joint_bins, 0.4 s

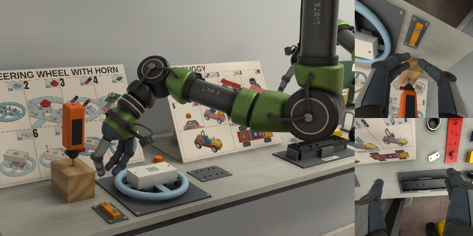R joints 0 24 84 43 -108 83, 618 -139 193, 14 5 -99, 30 -95 0, 126, tips 0 -75 146, 12 74 147, -12 74 147. L joints 45 -13 112 -41 -77 -94, 294 532 100, 19 20 -96, -56 83 6, 15, tips 0 16 146, 12 -15 147, -12 -15 147. Torso joints 735. Base. Camera -691 721 524, 90 -32 -28, -31 -95 7

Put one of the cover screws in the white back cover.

128 128 128 128 128 128 255 128 128 128 128 128 128 128 128 128 142 138 121 151 123 60 31 128 128 128 128 128 128 128 128 128 128 128 128 128
